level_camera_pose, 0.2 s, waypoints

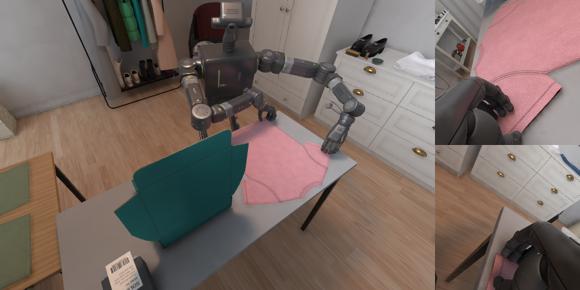R 267 765 980, 2 100 5, 89 -4 45, 30, tips 15 24 124, 21 69 125, 4 70 125, -13 70 121, -27 72 109. L 537 765 737, -5 100 -1, 65 4 76, 30, tips 15 -24 124, 21 -69 125, 4 -69 125, -13 -70 122, -27 -72 109. Base. Camera 782, -1 71 71, 100 1 0
R567691495502600505589496545030t500500500i500500500m500500500r500500500l500500500 L634691434495600499565504576030t500500500i500500500m500500500r500500500l500500500 B500500500

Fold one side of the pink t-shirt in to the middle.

R567691495501600505589497545030i500501500 Lt500499500
